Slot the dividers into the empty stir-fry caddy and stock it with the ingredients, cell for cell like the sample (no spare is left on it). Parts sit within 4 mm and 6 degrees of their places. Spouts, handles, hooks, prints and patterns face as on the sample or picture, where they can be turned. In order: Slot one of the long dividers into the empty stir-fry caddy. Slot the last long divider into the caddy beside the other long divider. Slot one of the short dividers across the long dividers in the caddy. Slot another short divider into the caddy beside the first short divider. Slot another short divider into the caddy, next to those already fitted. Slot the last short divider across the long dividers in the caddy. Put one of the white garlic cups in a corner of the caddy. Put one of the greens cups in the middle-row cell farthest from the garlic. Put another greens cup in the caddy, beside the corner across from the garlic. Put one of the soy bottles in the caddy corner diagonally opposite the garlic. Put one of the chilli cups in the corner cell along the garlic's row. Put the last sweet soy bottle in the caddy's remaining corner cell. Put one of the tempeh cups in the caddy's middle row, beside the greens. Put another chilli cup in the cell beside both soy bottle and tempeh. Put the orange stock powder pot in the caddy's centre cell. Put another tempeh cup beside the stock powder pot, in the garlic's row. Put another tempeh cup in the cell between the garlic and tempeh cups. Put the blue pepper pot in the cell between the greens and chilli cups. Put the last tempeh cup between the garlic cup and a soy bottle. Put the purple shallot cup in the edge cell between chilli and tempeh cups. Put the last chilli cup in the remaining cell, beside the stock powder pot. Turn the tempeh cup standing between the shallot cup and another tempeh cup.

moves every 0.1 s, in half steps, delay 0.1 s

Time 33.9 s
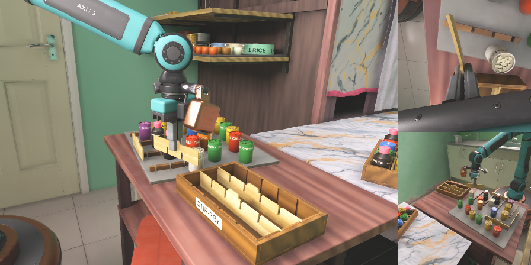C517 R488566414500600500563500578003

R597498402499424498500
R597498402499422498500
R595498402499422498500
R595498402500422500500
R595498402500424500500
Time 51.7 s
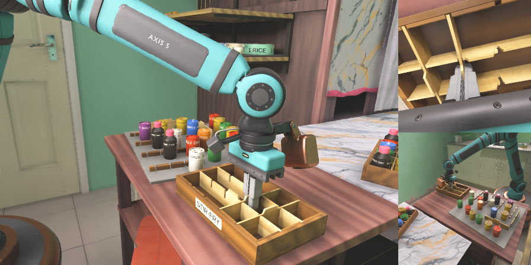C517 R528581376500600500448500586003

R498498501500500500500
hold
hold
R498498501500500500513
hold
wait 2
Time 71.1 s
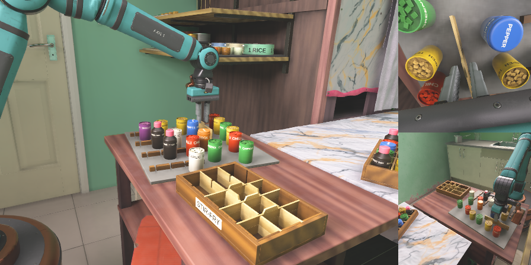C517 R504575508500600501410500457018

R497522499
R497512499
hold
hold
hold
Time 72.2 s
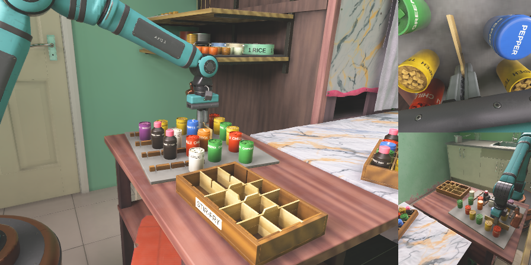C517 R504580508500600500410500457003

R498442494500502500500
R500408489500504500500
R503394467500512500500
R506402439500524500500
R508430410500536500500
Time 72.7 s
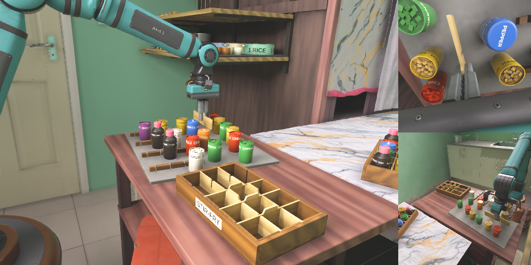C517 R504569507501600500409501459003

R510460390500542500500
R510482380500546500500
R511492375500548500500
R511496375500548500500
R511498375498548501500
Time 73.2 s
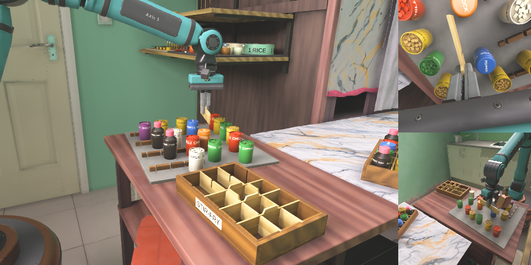C517 R506560486500600501401500486003

R511498377498548501500
R511496375498548501500
R512498374500548500500
R512496374499548498500
R511496377499548498500
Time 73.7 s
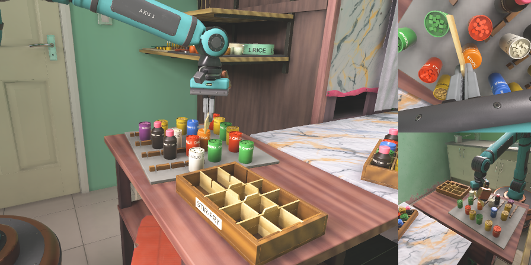C517 R508560461500600501402500519003

R511498377497548499500
R511498377498548501500
R511498377498548501500
R511498377500548500500
R511496375500548500500
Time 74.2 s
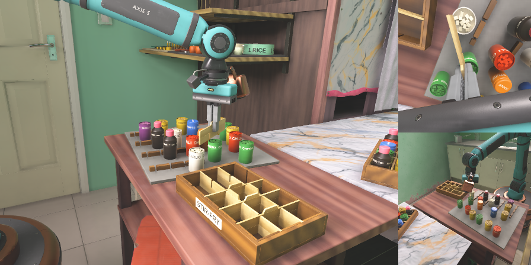C517 R511560437500600501414500551003

R511496375500548500500
R511496377497548499500
R510506380497546499500
R511524381497542499500
R509540399498534501500
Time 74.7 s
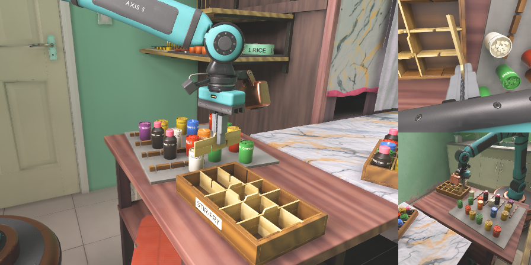C517 R513560412500600501436500577003

R505552432498522501500
R501546466
hold
hold
R498500501
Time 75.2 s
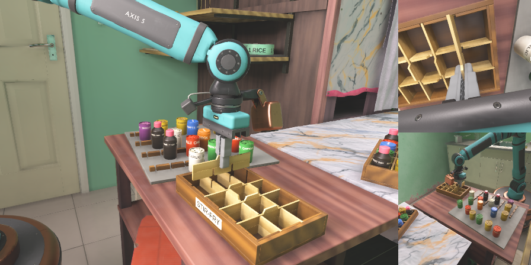C517 R514569398500600500448500586003

R498498501
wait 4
R497496503
hold
hold
hold
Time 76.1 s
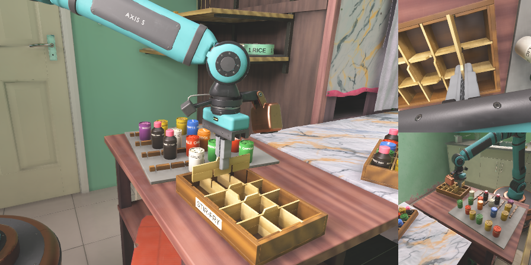C517 R514569398500600500448500586003

hold
R496498499499500503500
R496500499496500506500
R495502498494500508500
R497506499
R498508501498500505500
R501508502
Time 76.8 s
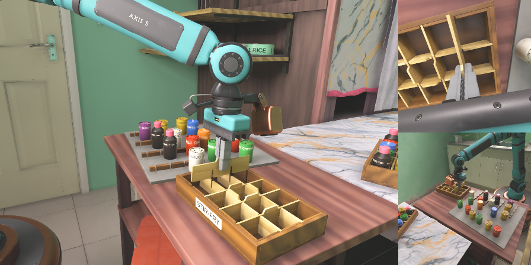C517 R514570398496600498448500586003

R503508503500500500500
R503506501502500495500
R501506502
R496504501504502494500
R496504501502502495500
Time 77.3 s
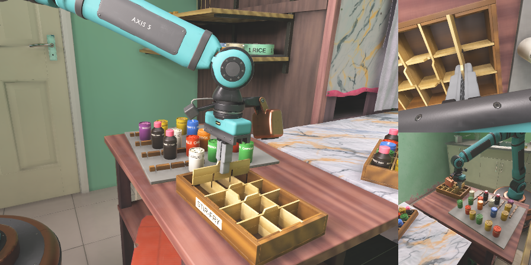C517 R515572398497600498448500586003

R496506499502502495500
R496508499502500495500
R496510499
R497512499
R498512501
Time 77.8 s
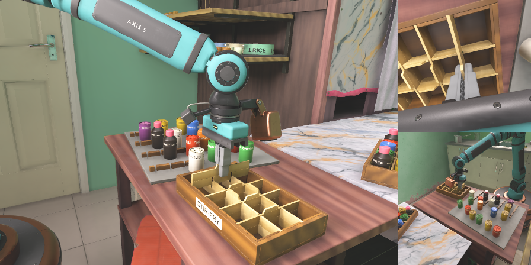C517 R514574398500600500449500586003

R498512501
R498512501
R496512501
R498512501
R498512501
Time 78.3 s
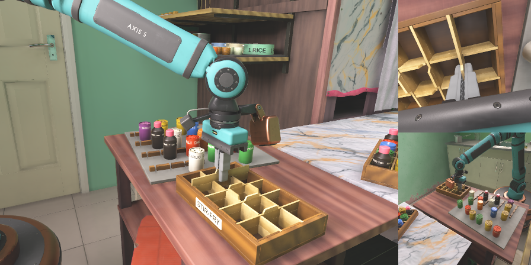C517 R514577398500600500449500586003

R498512501
R498512501
R498512501
R498510501
hold
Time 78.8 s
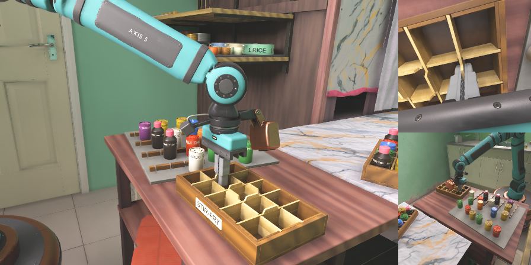C517 R514580398500600500449500586003

hold
R498498501
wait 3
R498498501500500500513
hold
hold
R498496501
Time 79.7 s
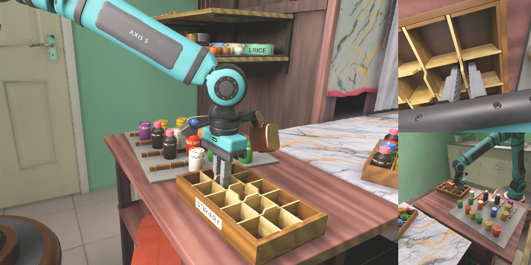C517 R514581398500600500449500586016

hold
R498486501
R498470501
R497438503499500498500
R494406506499502498538
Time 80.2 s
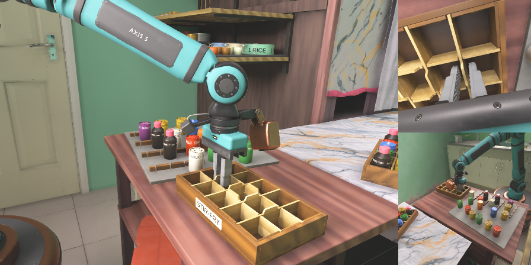C517 R514579398500600500449500586016

R487398522499512498500
R474414541500524500500
R467444561500536500500
R459470570500544500500
R457484575500548500500
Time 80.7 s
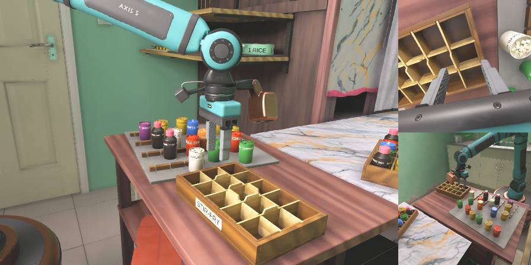C517 R511563405501600500461500592054

R455492576500548500500
R456498578500548500500
R457502575502546499500
R463510568502540499500
R468516554502530499500
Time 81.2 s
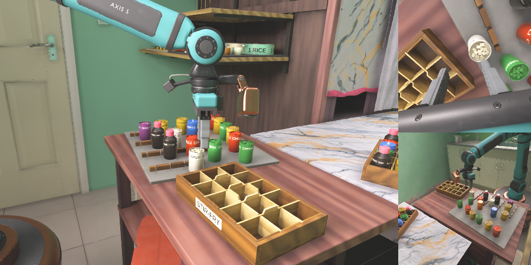C517 R503563420501600500493500600054

R477516538501518502500
R486512520
hold
hold
hold
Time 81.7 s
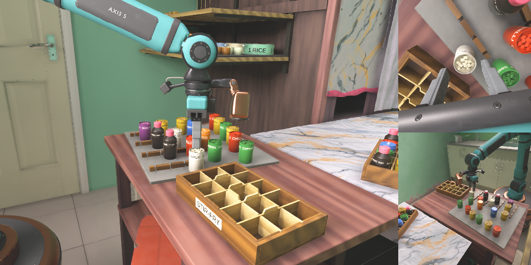C517 R499565426500600500504500600054

R498516501
R499534503499502498500
R499542503
R498536501
R496522501
R498510501500500500483
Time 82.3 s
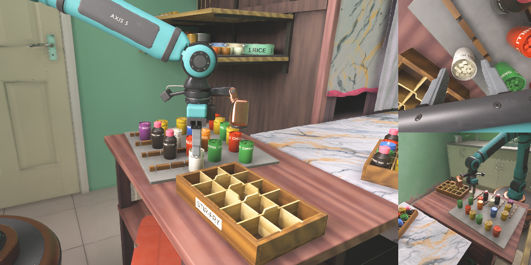C517 R500571426500600500504500600054

R498504501
hold
hold
R498496501
R498482501500500500496
R497464499500498500500
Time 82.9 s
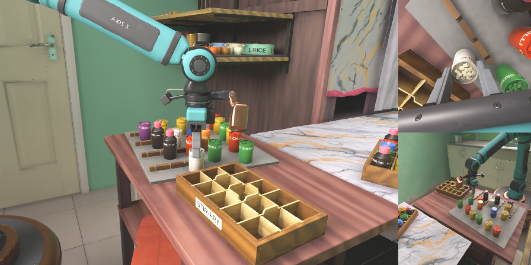C517 R500573426500600500504500600040

R497438492500484500500
R498424482500468500500
R497428469500446500500
R500442458500432500500
R499460449500422500500
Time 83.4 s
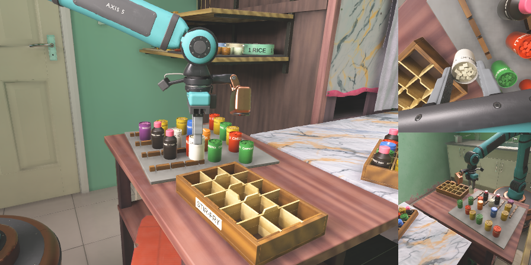C517 R500561423500600500485500599040

R499474443500420500500
R500482441499418498500
R499490439499418498500
R499494439500418500500
R499498439500418500500
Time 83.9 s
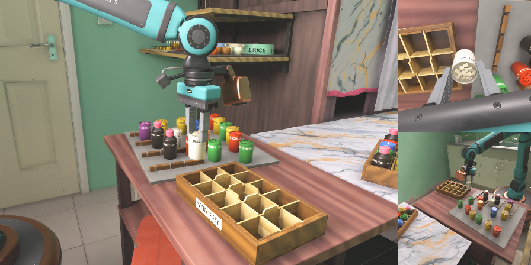C517 R500557412501600500435500576040

R499502439500420500500
R500506441498422501500
R498512448498436501500
R500516458498452501500
R499514473500472500500
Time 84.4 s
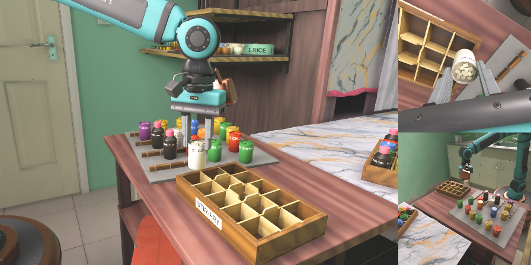C517 R500559400500600500406500533040

hold
hold
hold
hold
R496518499
R496538499
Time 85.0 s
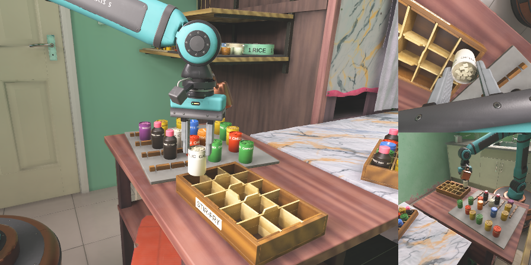C517 R500560397500600500403500525040

R496556499
R498558501
R498550501
R498536501
R498522501
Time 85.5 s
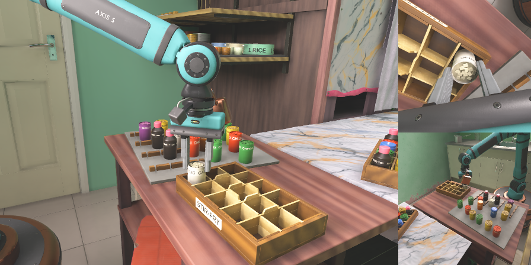C517 R500571397500600500403500525040

R498512501
hold
hold
hold
R498498501
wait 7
R498498501500500500514
hold
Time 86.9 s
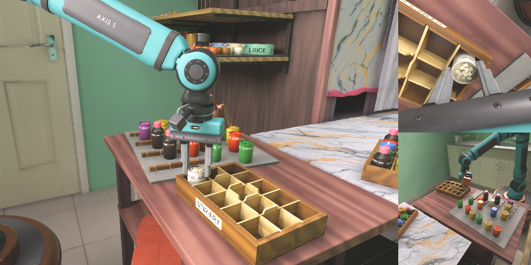C517 R500573397500600500403500525040

hold
hold
R498492501
R498476501
R502458506499502498500
R516442526499510498500
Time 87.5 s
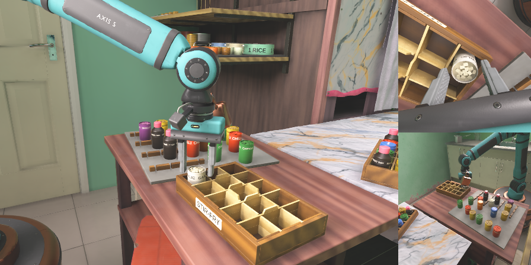C517 R500572397500600500403500525054

R532438548500520500500
R545450567500532500500
R554466574500540500500
R555482578500544500500
R556490580500546500500
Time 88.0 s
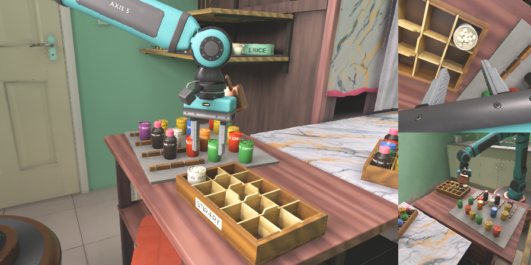C517 R508562407500600500409500542054

R556494580502546499500
R556496580501548497500
R556496580501548497500
R556498580500548500500
R556498580500546500500
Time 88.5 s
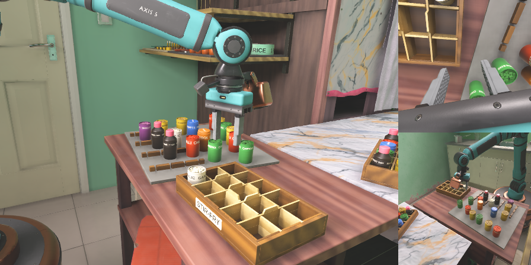C517 R520562423500600500427500569054

R558498579500546500500
R558500579502546499500
R555504576502544499500
R545512567500532500500
R535518549499522498500
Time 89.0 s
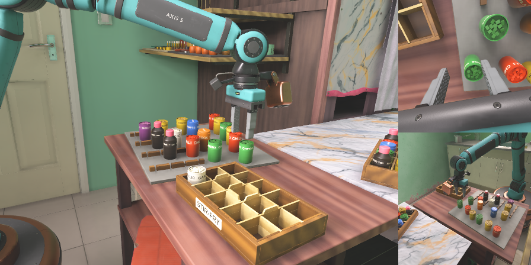C517 R532562438500600500453500588054

R520516531
hold
hold
hold
R498500501
R498516501500498500500
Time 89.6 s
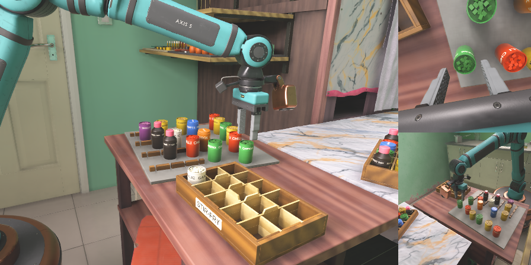C517 R535565443501600500459500591054

R498532501501496502500
R498540501
R498534501
R498522501
R498512501
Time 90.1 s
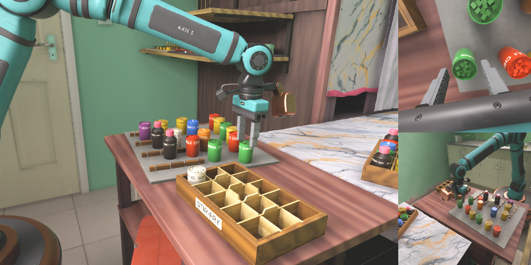C517 R535571443500600500457500590054

hold
hold
hold
R498498501499500498483
hold
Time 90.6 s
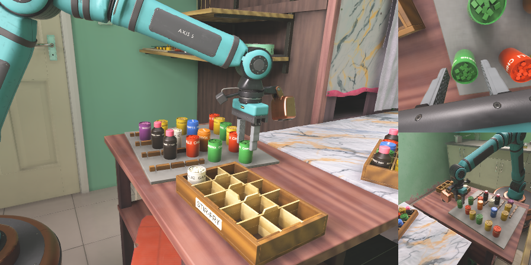C517 R536573443500600500457500590054

hold
hold
R498488501
R498472501500500500496
R497444492500498500500
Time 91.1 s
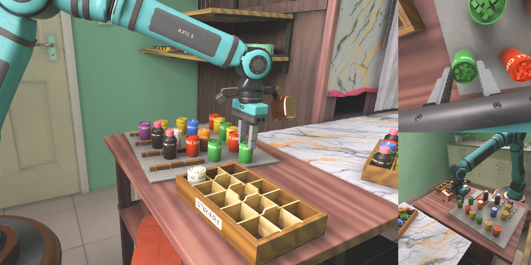C517 R536572443500600500457500590040

R499416479500494500500
R500410451500486500500
R502426416500476500500
R503452389500466500500
R503476372500460500500
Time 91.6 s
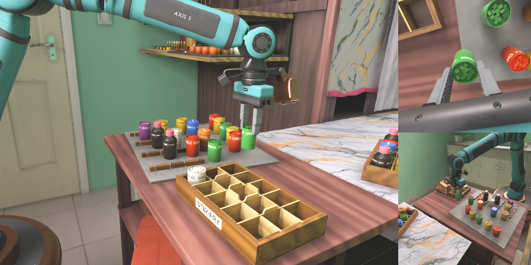C517 R536559435500600500450500586040

R503490365500456500500
R502496363499456498500
R504496363497456499500
R504496363497456499500
R504496363498456501500
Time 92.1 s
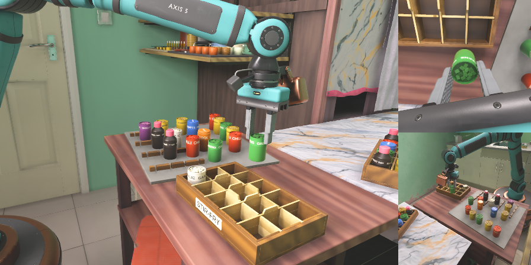C517 R537557408500600501426500568040

R504498363500456500500
R504498363500456500500
R502496363500456500500
R502498363498456501500
R502500363498460501500
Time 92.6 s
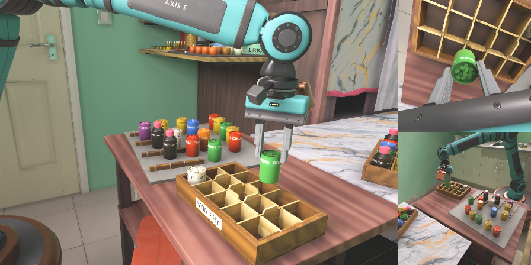C517 R537557380500600501409500542040

R504508380497468499500
R500516406499478498500
R500518441
hold
hold
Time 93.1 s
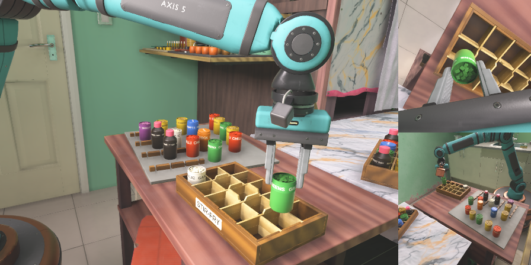C517 R538560360501600501403500525040

R499498496498500501500
hold
R498496501
R496500501
R496518501
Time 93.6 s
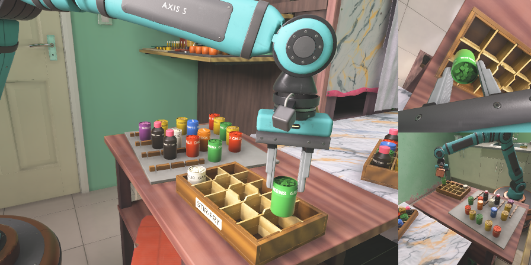C517 R538560359500600500403500524040

R496538501
R498554501
R498558501
R498550501
R498536501
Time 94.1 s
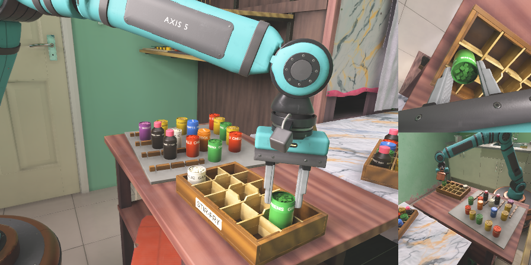C517 R538569359500600500403500524040

R496522501
R498510501
hold
hold
R498500501500500500514
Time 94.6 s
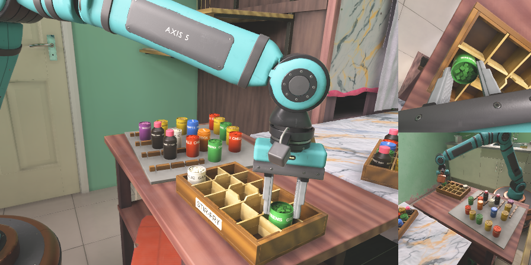C517 R538573359500600500403500524040

hold
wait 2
R498494501
R498478501
R496458506500498500500
R488438532500494500500
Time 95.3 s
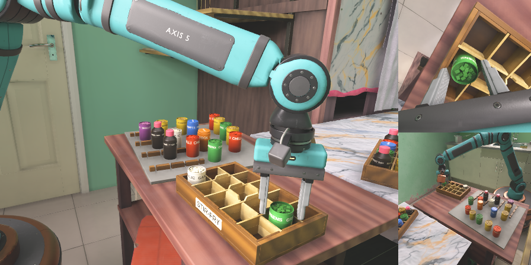C517 R538573359500600500403500524054

R478432563500488500500
R467444597500480500500
R461464618500472500500
R458482627500466500500
R458492632502462499500
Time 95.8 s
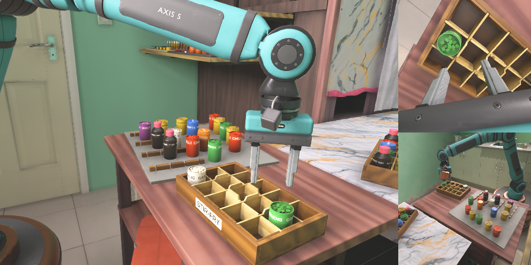C517 R534563372500600500401500515054

R458494632502462499500
R458496632502462499500
R456496633500462500500
R456496633500462500500
R456496633500462500500
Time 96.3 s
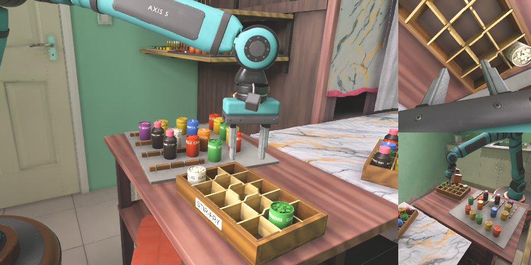C517 R527562398500600500401500489054

R456496633502462499500
R458496632502462499500
R456498633502464499500
R458500632501466502500
R458504627501468502500
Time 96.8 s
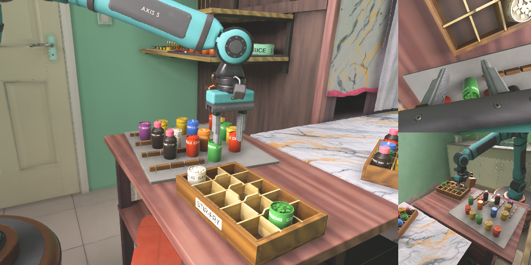C517 R519562425501600500407500463054

R467512603500476500500
R476518575
R485516541502494499500
hold
hold
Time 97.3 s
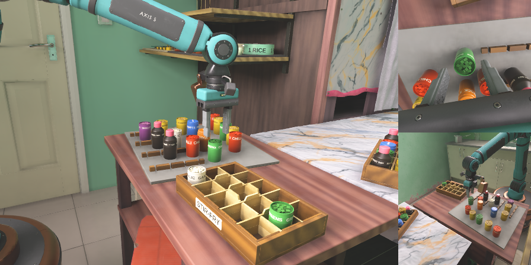C517 R513565444500600500414500449054

hold
hold
R498516501
R498534501
R498542501
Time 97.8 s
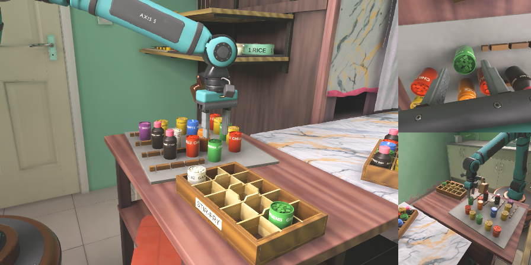C517 R513566445500600500414500449054

R498536501
R496522501
R496512501500500500483
R498504501
hold
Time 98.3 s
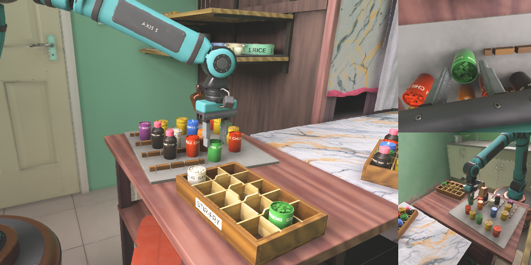C517 R513573445500600500414500449040

hold
R498496501
R498482501500500500496
R499462498500502500500
R502436489500516500500
R506420476500534500500
R509428465500556500500
